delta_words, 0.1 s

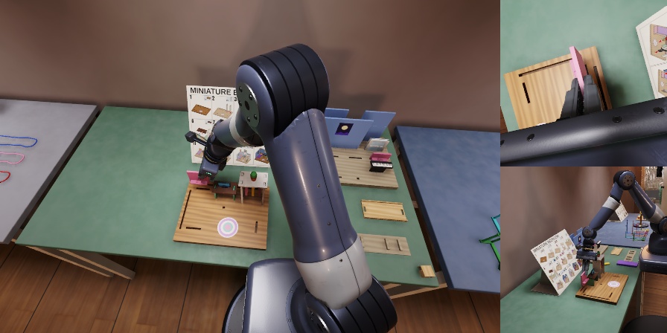R -160 664 430, -44 90 4, 10 1 100, 5. Base. Head 5 55. Camera 787, 0 82 57, 100 0 0

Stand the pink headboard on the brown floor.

R down 21 near 1 tipaway 0 close 5 B500500500
